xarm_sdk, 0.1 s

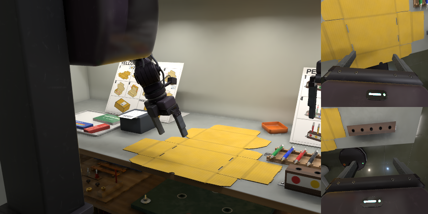R 342 -455 1047, 0 0 -100, 0 -100 0, 110. L 413 41 912, 24 -24 -94, -28 -94 17, 110. Base. Camera -454 -544 1264, 79 57 -25, 58 -82 -5
right.set_servo_cartesian([341.7, -455.1, 1046.7, -179.9, 0.1, 0.0])
right.set_gripper_position(850)
left.set_servo_cartesian([412.8, 41.2, 911.9, 169.7, -17.3, -13.6])
left.set_gripper_position(850)
base.move(0.0, 0.0, 0.0)

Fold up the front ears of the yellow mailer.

right.set_servo_cartesian([341.5, -455.3, 1046.5, -179.9, 0.1, 0.0])
left.set_servo_cartesian([397.5, 107.3, 899.9, 172.8, -7.2, -7.2])
base.move(0.1, 0.2, 0.0)
